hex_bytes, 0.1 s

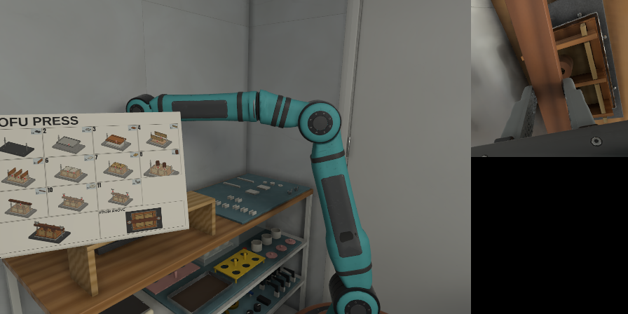R -331 288 1036, -15 97 17, 67 23 -71, 32. Base. Camera 489, 0 22 98, 100 -1 0

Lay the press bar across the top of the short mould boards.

74481E87C7FE7E278ACAB800800800
